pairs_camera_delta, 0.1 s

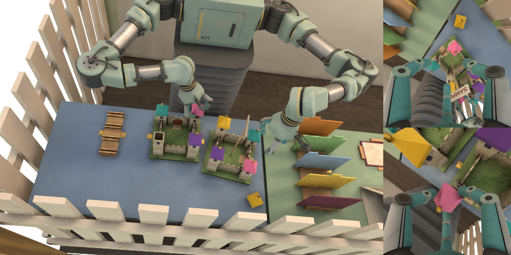R 24 -77 1163, 24 49 84, -97 7 24, 50, tips 0 -32 145, 31 15 146, -30 15 146. L 269 46 977, -11 48 87, -42 77 -47, 68, tips 0 42 147, 36 -21 147, -36 -21 147. Base. Camera 1129, 11 -48 -87

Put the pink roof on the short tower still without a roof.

R: position x=-1 y=+6 z=+10 rotation rx=+0.0 ry=+0.2 rz=+0.0 grip=-14 thumb thumb_x=+0 thumb_y=-1 thumb_z=+0 index index_x=-5 index_y=-1 index_z=-1 middle middle_x=+5 middle_y=+0 middle_z=-1 | L: position x=+0 y=+0 z=+0 rotation rx=+0.0 ry=+0.1 rz=+0.0 grip=+1 thumb thumb_x=+0 thumb_y=+0 thumb_z=-1 index index_x=+1 index_y=+0 index_z=+0 middle middle_x=-1 middle_y=+0 middle_z=+0 | base forward=+0 left=+0 turn_left=+0.0
